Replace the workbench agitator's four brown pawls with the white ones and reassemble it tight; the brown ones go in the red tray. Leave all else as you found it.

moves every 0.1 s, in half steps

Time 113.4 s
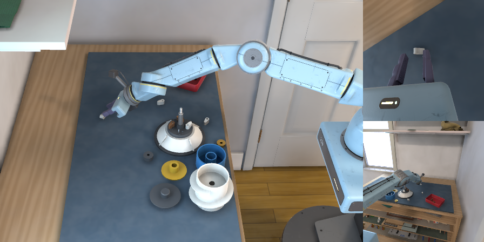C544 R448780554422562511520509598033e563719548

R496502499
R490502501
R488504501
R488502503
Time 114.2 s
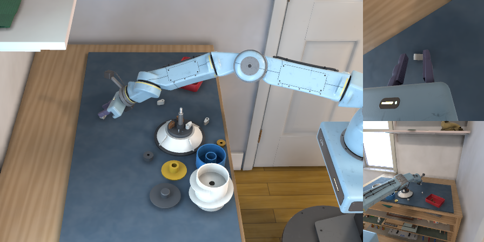C544 R444782555423562511520509598033e562728547

R499516498
R499520498
R499516498
R499510498
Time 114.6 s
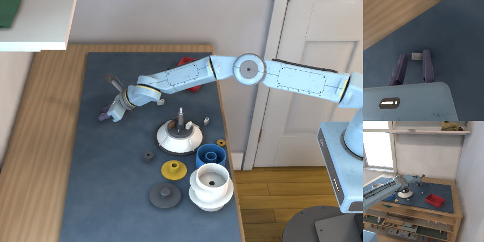C544 R444786555422562511520509598033e562730546

R499506498
hold
R499502498
R499500498500500500467
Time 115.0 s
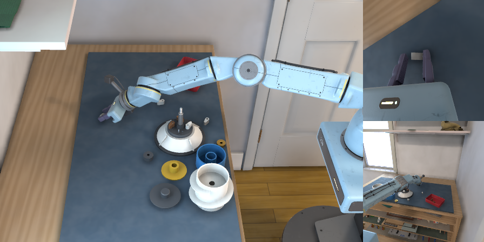C544 R444786554422562511520509598033e561731546

hold
hold
hold
hold
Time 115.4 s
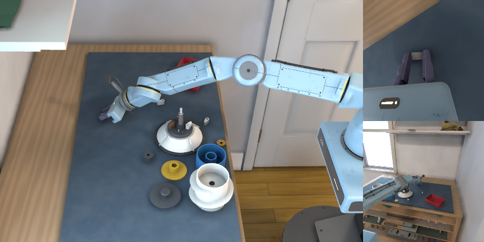C544 R444786554422562511520509598025e561731546

hold
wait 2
R501492502
R503482503499502498500
R512464513498508492500
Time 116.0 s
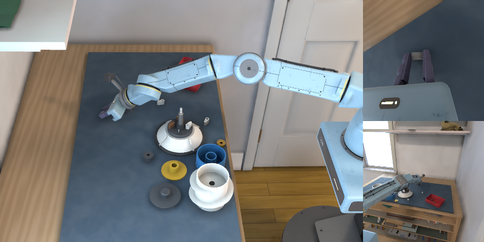C544 R444784555423563511522509597025e562729546

R523456525496516486500
R542466540494526479500
R559486550490536472500
R569498550487540468500
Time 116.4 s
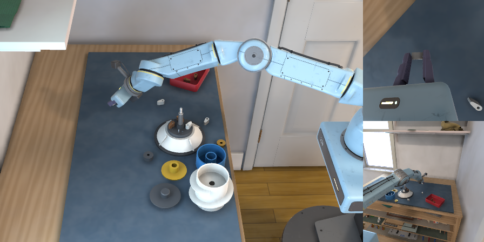C544 R454778564439576522543509590025e564718549

R576502544483542467500
R578504535481544468500
R578504527480544470500
R576504513476544471500
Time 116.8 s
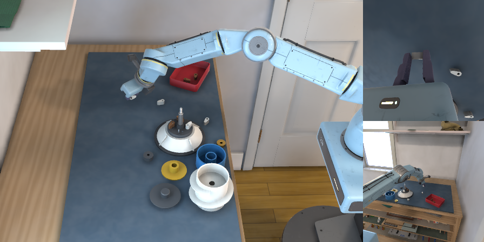C544 R471778571465590525571508570025e566710552

R571504504474544474500
R567504494473542476500
R561502488470544479500e513490524
R555502481468544482500
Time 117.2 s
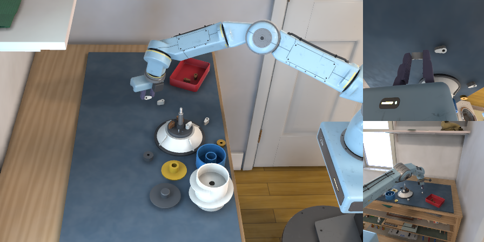C544 R485779569486598513590507542025e569706555

R547504475466542482500
R537502469465542487500
R528500467464544489500
R518498466465544493500
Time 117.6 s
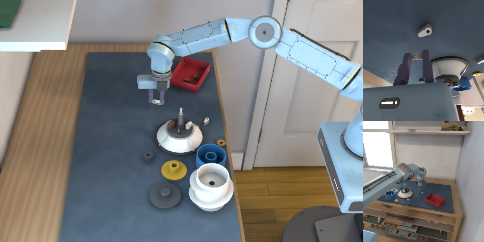C544 R492779563496599489599505510025e571705560

R509500464464542495500
R499500465465542499500
R492502471465542501500
R485512477470536504500
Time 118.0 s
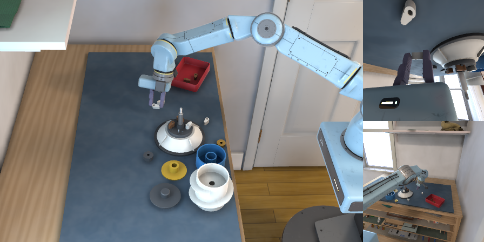C544 R492779556489594466597503478025e574707566

R483526484474528505500
R487534489485518504500
R495532497
R499522498498502501500
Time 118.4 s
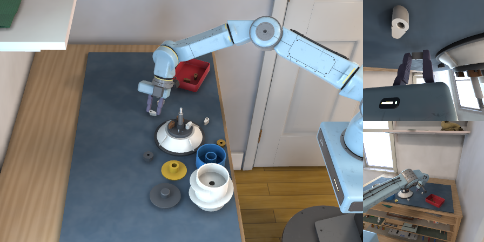C544 R490786554483590459594502467025e574712569

R500514500
R498506501
hold
hold
R500502500500500500510
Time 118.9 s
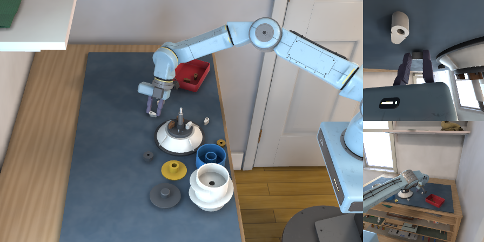C544 R489787554483589459594502466024e574713570

R500502500500500500508
hold
hold
hold
hold
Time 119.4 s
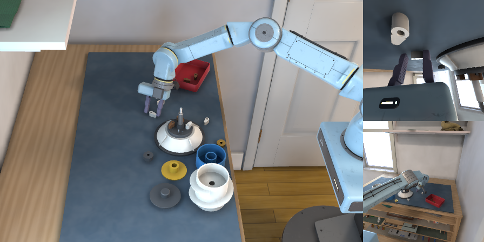C544 R489787554483589459594502466033e574714570

R501500498504502499500
R503500497510504497500
R503498497521508492500
R499500498530510488500
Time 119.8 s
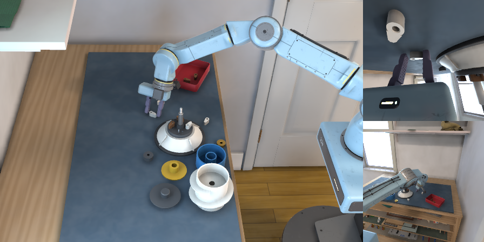C544 R490787554484593466593502464033e573710567

R497500497533512485500
R497500497535512482500
R499500496535512482500
R499500496535512482500
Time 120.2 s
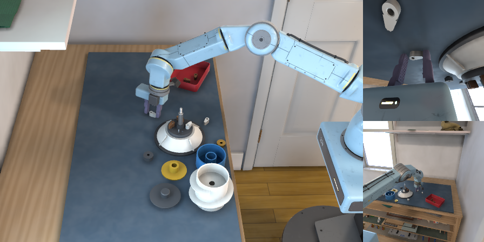C544 R489787553494599491590501456033e568706553

R499500496534512480500
R499500496532512481500
R499500496523508485500
R499498498512504492500
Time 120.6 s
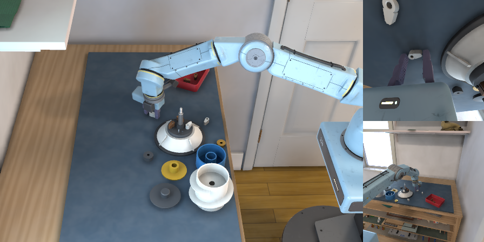C544 R489787552507599513586501449033e563710540

R500500500505502497500
hold
hold
hold
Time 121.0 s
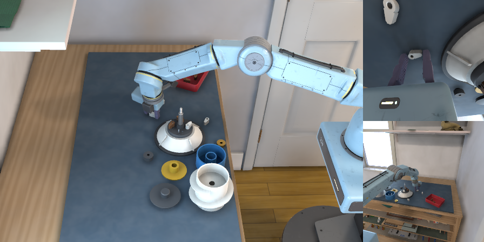C544 R489787552509598515585500448033e562712538

R499502502
R497504505500498500467
hold
hold
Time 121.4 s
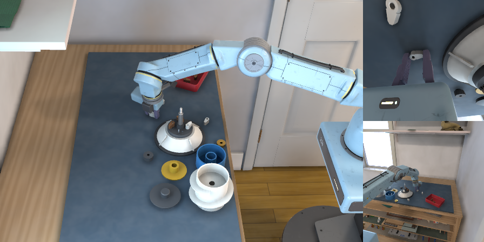C544 R489787553509598515586500448025e562712539

hold
hold
hold
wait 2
R500492500
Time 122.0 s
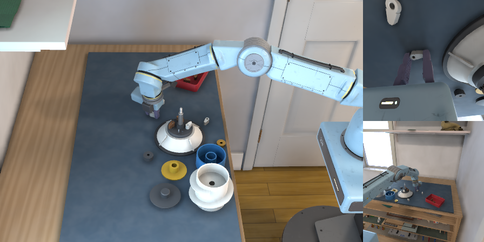C544 R489787553509598515586500448024e562712539

R500482500
R500458500
R499434498
R504412493
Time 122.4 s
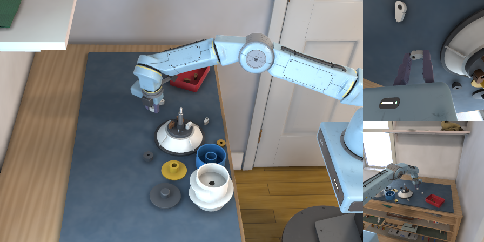C544 R489779552508598515586501448024e563708538

R511402487e516438500
R523402471500502500500
R533410454500504500500
R545426436499504498500
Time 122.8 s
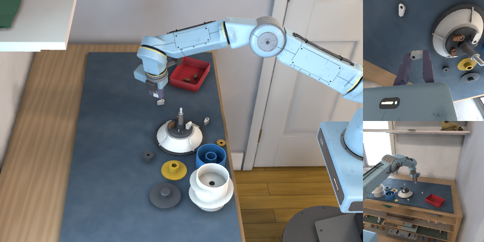C544 R493758546508599515585501447024e569691536

R553446428499506498500
R557468420500506500500
R561484417500506500500
R556498425
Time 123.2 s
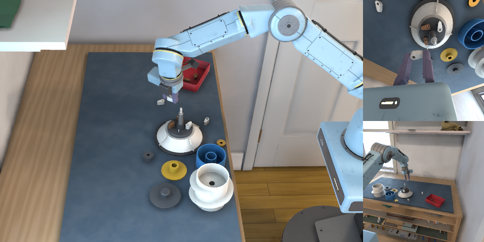C544 R506750529509599515583501444024e578674530

R545508438499504498500
R527532462
R511558480
R503576495
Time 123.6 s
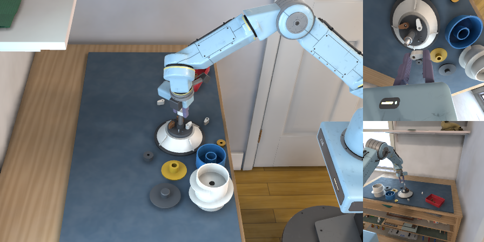C544 R512757520510598514582500442024e579672527

R500576500
R500556500
R500532500
R500512500501500502500
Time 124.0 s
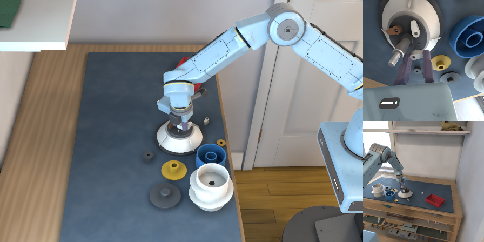C544 R512769520510598514582500442024e575677528

hold
hold
hold
hold
R501508502
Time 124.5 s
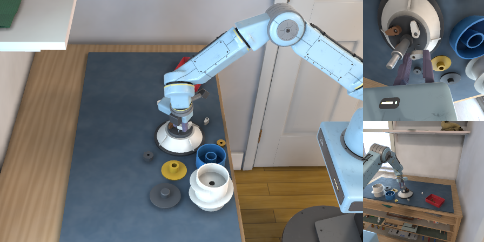C544 R512770520510599514582501442024e575677527

R501516502
R500520500
R500518500
R500516500
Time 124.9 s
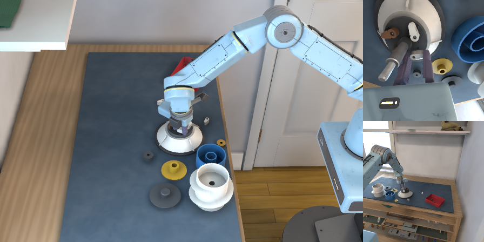C544 R512774520510598514582500442024e574679528

R500514500
R500508500
hold
R500502500
hold
R500502500500500500510
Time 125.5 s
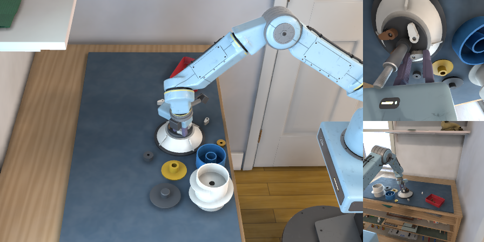C544 R512775520510598514582501442024e573680528

R500502500500500500508
hold
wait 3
R502498499
R503496497
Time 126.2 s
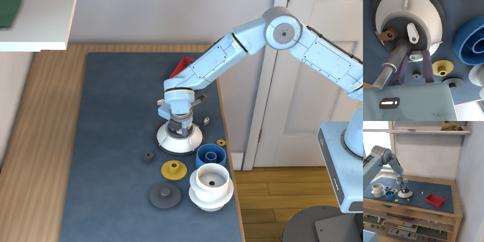C544 R512775520510598514582501442032e573680528

R501488498
R499480498500502500500
R498470499500508500500
R494466500500518500500
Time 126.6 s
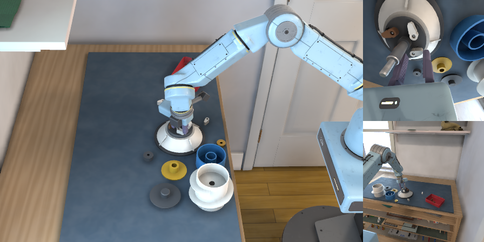C544 R512771520510598514580501440032e575678527

R487478497500540500500e496506499
R481492497500562500500
R475502500500574500500
R472500503500582500500
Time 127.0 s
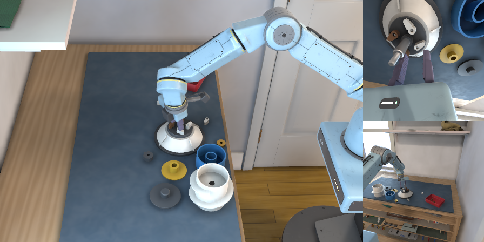C544 R508768519514599509549501413032e573681526

R473500507500584500500
R474500511500584500500
R478502516500582500500
R479500520500582500500
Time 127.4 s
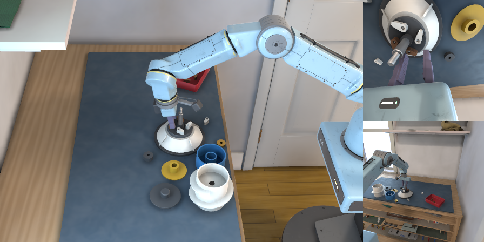C544 R503768522517599499489501401032e569686526

R482502519500576500500
R488504518498564501500
R495504512500542500500
R498504509500522500500
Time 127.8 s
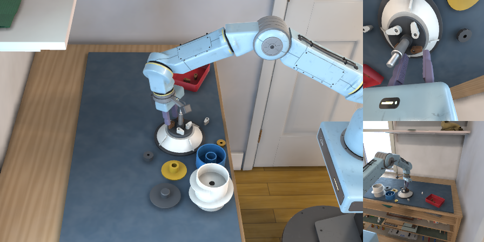C544 R500769526514599491445500416032e569688528

R499502502
hold
hold
hold
hold
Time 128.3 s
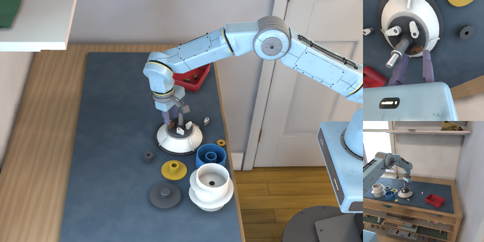C544 R500769526514599490442500418032e569688528

R500510500
R500518500
R500522500500502500500
R500522500
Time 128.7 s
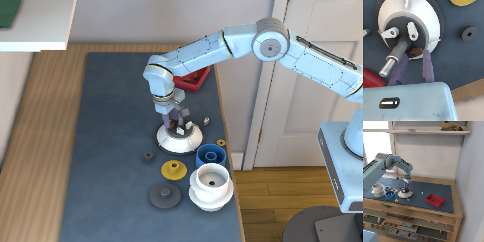C544 R500772526514599490442500419032e568690528

R502518501
R503512503
hold
hold
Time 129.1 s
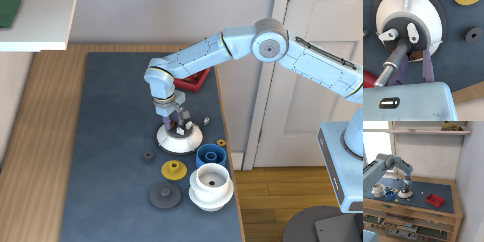C544 R500775526514599490442500419032e568691528

R500500500500500500467
hold
hold
hold
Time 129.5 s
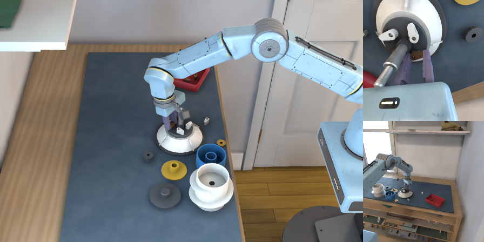C544 R501775526514599490442500419025e568691528

hold
hold
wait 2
R500490500
R501480502
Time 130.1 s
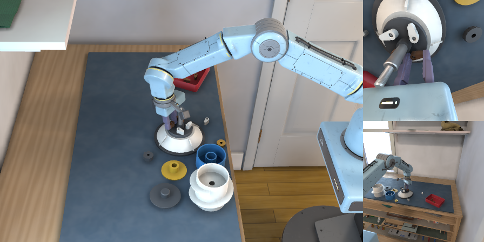C544 R501774526514599490442500419024e568690528

R502468508500498500500
R503464518
R507474542500498500500
R512490567500496500500
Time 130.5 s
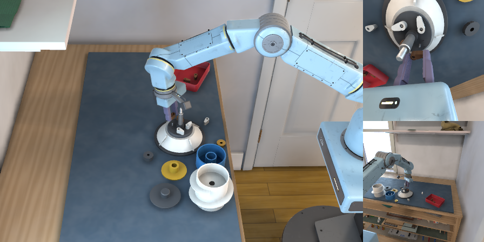C544 R501767531514599490443500418024e570687530

R518498588499494498500e511498555
R518500599500492500500
R520502604500492500500
R520502606500492500500
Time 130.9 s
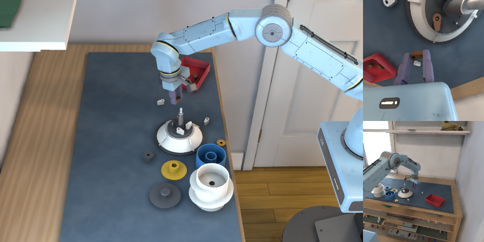C544 R505767551515599491447500415024e572687542

R520500606500492500500
R520500604500492500500
R519500602500492500500
R520502604502492499500
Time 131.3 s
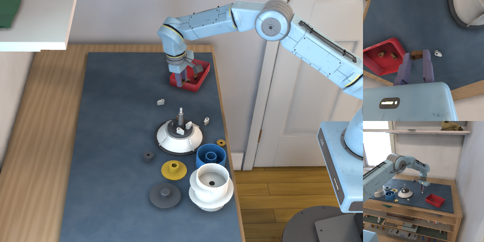C544 R510767574515598492453500412024e575690554

R520506604502492499500
R519514602500494500500
R517534595500494500500
R516552583500494500500
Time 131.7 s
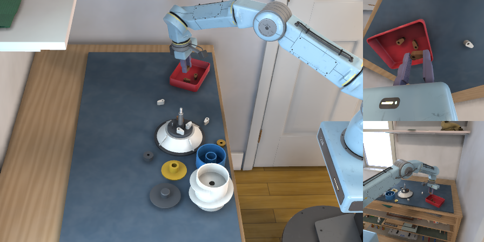C544 R514771596516598493457500410024e576699565

R512562567500494500500
R509560549
R505548528
R504534514
